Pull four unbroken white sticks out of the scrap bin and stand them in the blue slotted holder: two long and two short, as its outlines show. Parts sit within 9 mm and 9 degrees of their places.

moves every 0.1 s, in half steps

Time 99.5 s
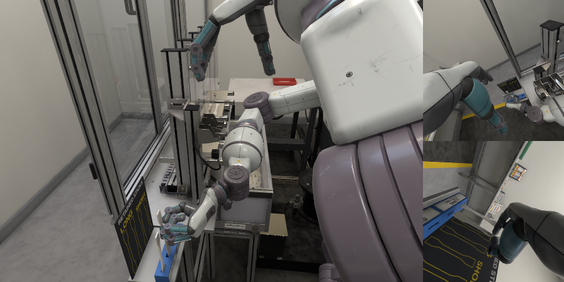C530 R463638375401510504497505400000t524544634i527571636m509555581e552610506 L515534382499600500600501504119t521514652i530370654m506370654e537532281

R500508502503498508500
R500510502503500508500
R502512500
R500512500
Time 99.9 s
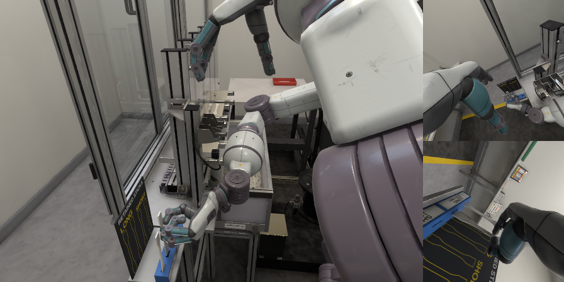C530 R463640375400505503497507400000t524544634i527571636m509555581e553613506 L515534383499600500600501504119t521514652i530370654m506370654e537532281

R500512500
R500514500
R502518500
R500520500
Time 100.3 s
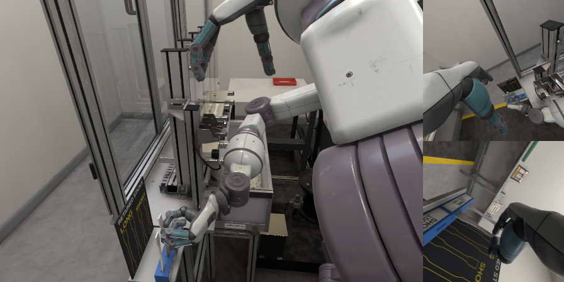C530 R463642375400504503497507400000t524544634i527571636m509555581e554615506 L515534382499600500600501504119t521514652i530370654m506370654e537532281

R500522500
R500518500
R500514500
R500508500
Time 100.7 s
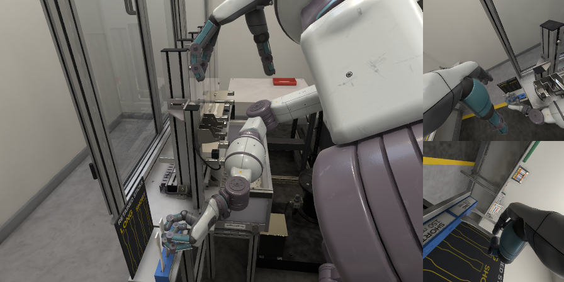C530 R463646375400504503497507400000t524544634i527571636m509555581e556619505 L515534382499600500600501504119t521514652i530370654m506370654e537532281

R500504500
Re498496500
hold
hold
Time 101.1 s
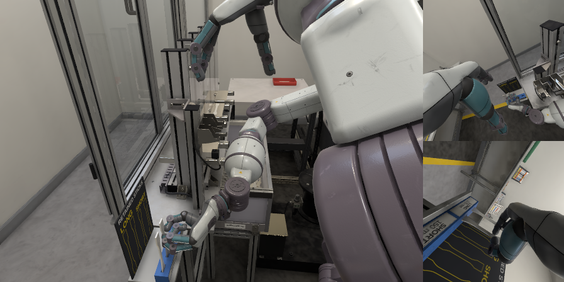C530 R463647375400504503497507400000t524544634i527571635m509555581e556618505 L515534383499600500600501504119t521514652i530370654m506370654e537532281

hold
Rt500501500i500499500
Rt500499500i500501500
hold
Rt500498500i500502500
Ri500502500m500500501
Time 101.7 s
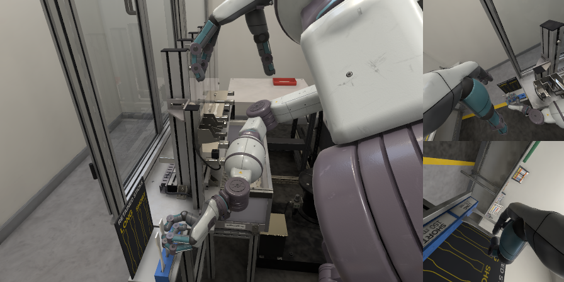C530 R463647375400504503497507400001t524543634i527573636m509555581e556618505 L515534382499600500600501504119t521514652i530370654m506370654e537532281

Rt500495500i499505500m500499506
Rt500494500i498507500m500499509
Ri499506500m500499509
Rm500500506
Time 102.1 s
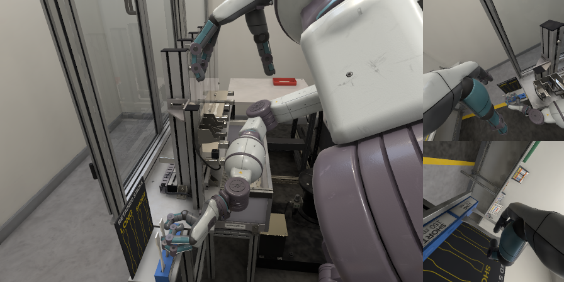C530 R463647375400504503497507400009t524537634i526580636m509554590e556618505 L515534382499600500600501504119t521514652i530370654m506370654e537532281

hold
Rm500500502
hold
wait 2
R514500500
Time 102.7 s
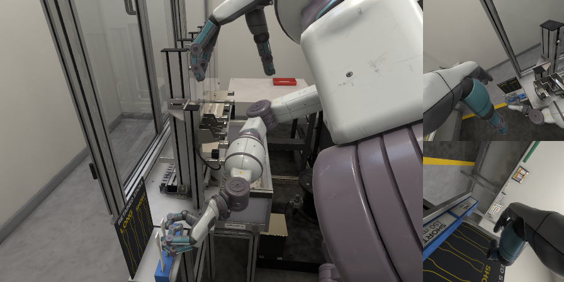C530 R463647375400504503497507400010t524537634i526580636m509554593e556618505 L515534382499600500600501504119t521514652i530370654m506370654e537532281

R532500501
R561502511502500500500e511502524
R583504524506502501500
R600510549510506499500
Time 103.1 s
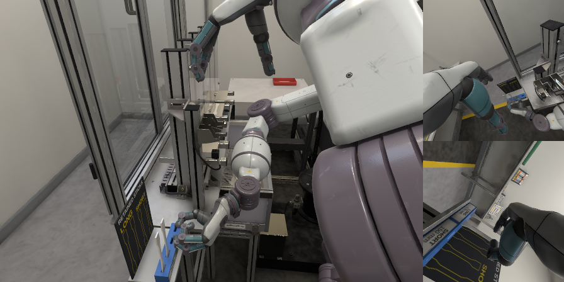C530 R473647377400504504497508400010t524537634i526580636m509554593e558619509 L514534382499600500600501504119t521514652i530370654m506370654e537532281

R606516568512510500500e532504561
R598522591512514498500e539502570
R586524603512516498500e546504575
R573528613511518495500e557510579
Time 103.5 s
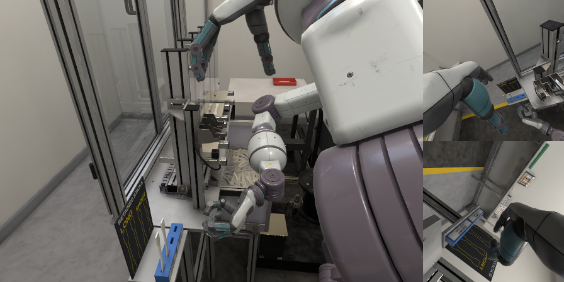C530 R493651394401505512489517402010t524537634i526580636m509554593e566619523 L515534382499600500600501504119t521514652i530370654m506370654e537532281

R564528620507520497500e565512582
R557528625501520494500e575514583
R550530628495522493500e585514587
R546530630489522490500e593512584
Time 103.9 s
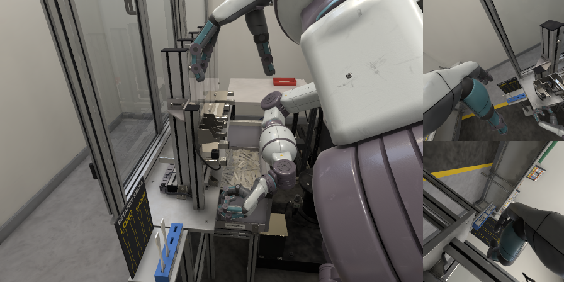C530 R506657419403509524478518404010t524537634i526580636m509554593e580621540 L515534382499600500600501504119t521514652i530370654m506370654e537532281

R542532629486524488500e601508583
R540532631482524487500e606502580
R536532630478526487500e608496576
R534536628474526484500e611492570
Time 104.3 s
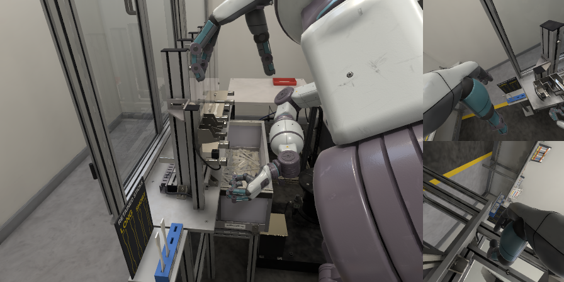C530 R514664445410522537464509407010t524537634i526580636m509554593e602621557 L515534382499600500600501504119t521514652i530370654m506370654e537532281

R530536628472528484500e610486566
R530538630468528481500e611482558
R528542629466530481500e610478554
R524544629464532481500e603474545
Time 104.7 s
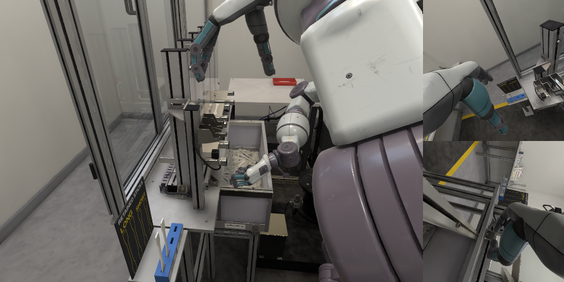C530 R521672472422542546447495415010t524537634i526580636m509554593e624618569 L515534382499600500600501504119t521514652i530370654m506370654e537532281

R522544626462536481500e596470538
R522548626461538478500e589470531
R520548626461540478500e579468527
R521550622459542478500e568472520
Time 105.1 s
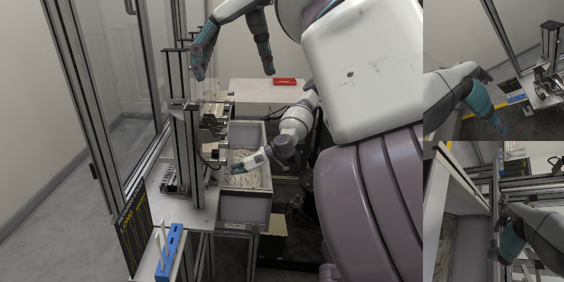C530 R527683497442565549426483435010t524537634i526580636m509554593e642611576 L515534382499600500600501504119t521514652i530370654m506370654e537532281

R519550620460546480500e558474516
R518550616460548482500e549478513
R516550611462548482500e539482510
R517550607464550485500e531486506
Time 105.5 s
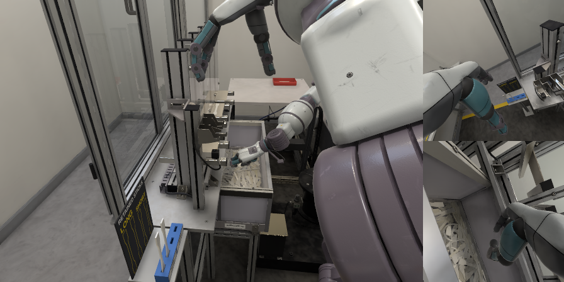C530 R532694521467584542408479468010t524537634i526580636m509554593e653607578 L515534382499600500600501504119t521514652i530370654m506370654e537532281

R517548605468552485500e526488504
R516548603469554488500e518494503
R516546601471556488500e512498502
R516548597473558490500e506502499
